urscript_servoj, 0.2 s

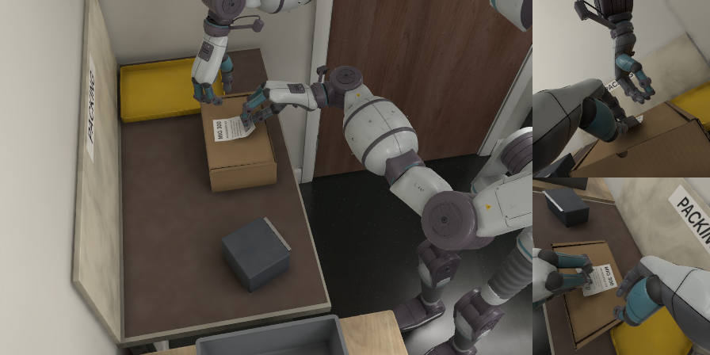R joints 8 64 1 99 71 -74 -18, 527 -570 944, -23 -11 -97, 88 41 -26, 20, tips 21 38 153, 30 78 154, 6 78 155. L joints 42 -18 -92 75 -49 -82 90, 486 -478 917, 70 -16 -69, -69 10 -72, 0, tips 22 -50 152, 30 -66 154, 6 -70 153. Torso joints 565. Base. Camera 835 374 1888, -25 -55 -80, -91 42 0
servoj([0.1447, 1.1099, 0.0106, 1.7291, 1.2311, -1.2921, -0.3064]) # right
rq_move(212) # right
set_thumb([0.021, 0.038, 0.153]) # right
set_index([0.030, 0.078, 0.154]) # right
set_middle([0.006, 0.078, 0.155]) # right
servoj([0.7266, -0.3062, -1.5980, 1.3080, -0.8470, -1.4270, 1.5703]) # left
rq_move(255) # left
set_thumb([0.022, -0.050, 0.152]) # left
set_index([0.030, -0.066, 0.154]) # left
set_middle([0.006, -0.070, 0.153]) # left
set_torso([0.565])
set_base([0.000, 0.000, 0.0000])

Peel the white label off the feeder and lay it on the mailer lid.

servoj([0.1869, 1.0858, -0.0382, 1.7516, 1.1940, -1.3009, -0.2629]) # right
set_thumb([0.022, 0.037, 0.153]) # right
servoj([0.7153, -0.3285, -1.5912, 1.2799, -0.8582, -1.4518, 1.5822]) # left
set_thumb([0.023, -0.055, 0.151]) # left
set_index([0.029, -0.063, 0.152]) # left
set_middle([0.006, -0.067, 0.152]) # left
set_base([0.000, 0.000, 0.0002])
